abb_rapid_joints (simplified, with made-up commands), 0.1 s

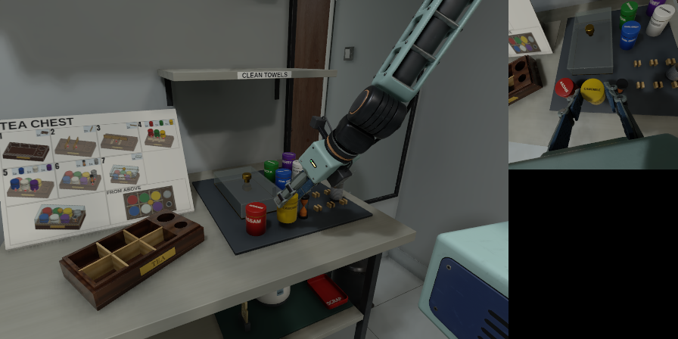R joints 31 51 41 136 16 -35 128, 502 117 97, 57 26 -78, 41 -91 -1, 48. Torso joints 436. Camera -45 353 393, 90 -24 -36, -26 -97 0
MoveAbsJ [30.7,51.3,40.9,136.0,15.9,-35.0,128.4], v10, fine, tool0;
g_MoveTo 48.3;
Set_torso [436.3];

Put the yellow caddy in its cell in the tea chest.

MoveAbsJ [31.9,45.8,43.1,137.4,18.6,-31.5,128.9], v300, fine, tool0;
g_MoveTo 38.7;
